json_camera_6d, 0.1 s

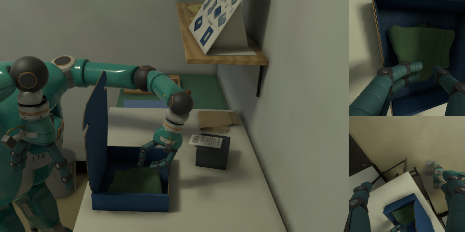R -293 129 872, -4 90 43, -90 -22 39, 126, tips 0 -75 146, 12 74 147, -12 74 147. L -54 165 1247, -32 86 40, -95 -32 -5, 21, tips 0 55 146, 12 17 135, -12 16 136. Base. Camera 765, 4 -90 -43
{"right": {"position": [-0.293, 0.129, 0.872], "rotation": [-0.443, 0.372, -0.816, -0.896, -0.220, 0.386], "gripper": 0.126, "thumb": [0.000, -0.075, 0.146], "index": [0.012, 0.074, 0.147], "middle": [-0.012, 0.074, 0.147]}, "left": {"position": [-0.054, 0.165, 1.247], "rotation": [-0.083, 0.393, -0.916, -0.945, -0.322, -0.052], "gripper": 0.021, "thumb": [0.000, 0.055, 0.146], "index": [0.012, 0.017, 0.135], "middle": [-0.012, 0.016, 0.136]}, "base": [0.000, 0.000, 0.000]}

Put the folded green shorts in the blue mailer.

{"right": {"position": [-0.293, 0.129, 0.872], "rotation": [-0.445, 0.371, -0.815, -0.895, -0.221, 0.388], "gripper": 0.126, "thumb": [0.000, -0.075, 0.146], "index": [0.012, 0.074, 0.147], "middle": [-0.012, 0.074, 0.147]}, "left": {"position": [-0.042, 0.152, 1.242], "rotation": [-0.093, 0.395, -0.914, -0.950, -0.311, -0.038], "gripper": 0.021, "thumb": [0.000, 0.055, 0.146], "index": [0.012, 0.018, 0.135], "middle": [-0.012, 0.017, 0.135]}, "base": [0.000, 0.000, 0.000]}
